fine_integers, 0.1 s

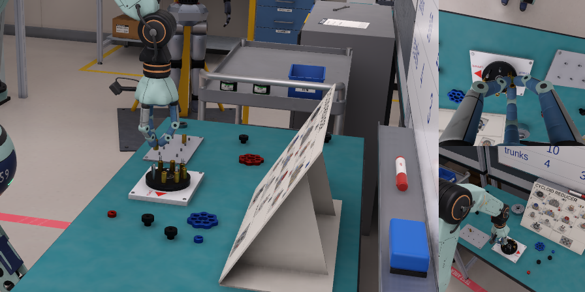R 411 66 100, 0 1 -100, 27 96 0, 6, tips 0 -10 146, 11 6 146, -10 6 147. Base. Camera 957 -1376 656, -25 90 -34, 96 28 5
41116,6614,10034,-4303,-31113,-78,640,0,-1000,14633,1056,577,14590,-1015,555,14657,0,0,0

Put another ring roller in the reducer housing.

41366,4202,8831,-4712,-31067,105,0,0,-37,14133,-266,-166,13870,364,-103,13847,0,0,0
